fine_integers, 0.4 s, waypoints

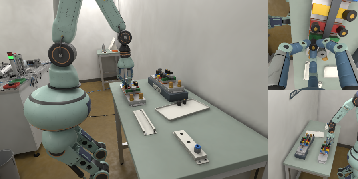R 290 -12 104, 0 0 -100, 93 -36 0, 14, tips 0 -15 146, 13 8 146, -13 7 147. Base. Camera 125 -886 390, 22 91 -35, 97 -25 -4
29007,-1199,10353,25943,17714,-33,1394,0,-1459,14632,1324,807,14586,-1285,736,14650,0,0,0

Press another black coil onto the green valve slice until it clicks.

28967,-1310,9614,26160,17863,-229,52,0,-132,14027,-194,-12,13763,245,-367,13724,3,-41,1
